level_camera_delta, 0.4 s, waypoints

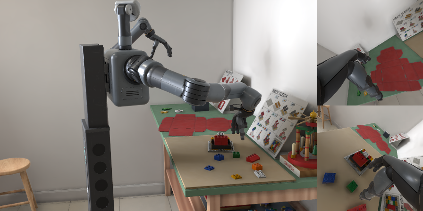R 362 512 1714, 0 100 1, -13 -1 99, 78, tips 17 -1 124, 28 94 125, 6 94 124, -13 40 67. L 9 182 2346, 0 100 0, -96 0 -27, 96, tips 17 13 122, 29 -106 123, 6 -107 125, -18 -107 121. Base. Camera 629, -1 21 98, 100 3 0

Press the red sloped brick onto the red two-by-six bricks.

R523508471500552500501i500500500m500500500r500500500 L500500500 B500500500
